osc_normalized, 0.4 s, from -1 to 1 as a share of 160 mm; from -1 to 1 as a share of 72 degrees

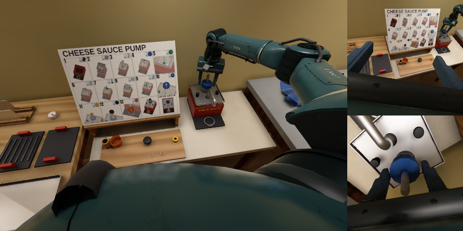R 553 -422 163, -1 0 -100, 60 80 0, 57. L 291 295 532, 72 -56 -40, -63 -78 -6, 110. Base. Head -25 52. Camera 97 -32 643, 56 -26 -79, -42 -91 0

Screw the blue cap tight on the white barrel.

[-0.001, -0.002, -0.003, -0.002, 0.001, -0.223, 0.18, 0.000, 0.000, 0.000, 0.000, 0.000, 0.000, -1.00, 0.000, 0.000, 0.000, 0.000, 0.000]
